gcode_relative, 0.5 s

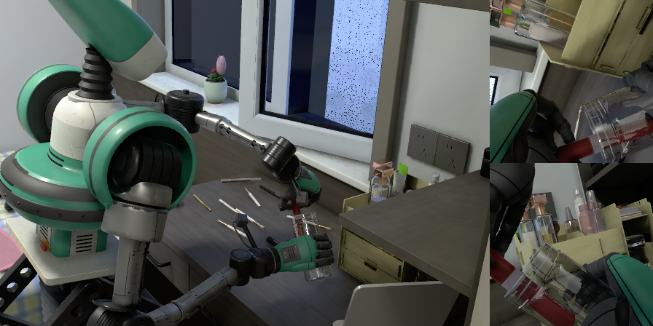R 501 -188 94, 86 33 -38, 49 -71 50, 27, tips 15 22 122, 21 68 124, 5 60 124, -12 65 121, -27 78 108. L 490 -118 167, 8 47 -88, -99 16 0, 10, tips 17 -25 107, 19 -56 109, 6 -44 65, -10 -43 58, -21 -41 52. Base. Camera -364 -1079 781, 55 75 -37, 82 -58 3

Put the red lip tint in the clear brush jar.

T1 G91 G1 X0.0 Y0.0 Z0.0 A0.0 B0.0 C0.0 S12.2
T2 G91 G1 X18.1 Y54.2 Z-24.1 A-18.1 B1.3 C6.1 S24.5
T2 M100 (thumb) -0.9 4.9 -0.7
T2 M100 (index) -1.9 -15.0 0.1
T2 M100 (middle) 0.0 0.4 7.5
T2 M100 (ring) 0.1 0.7 5.0
T2 M100 (little) -0.4 2.0 5.2
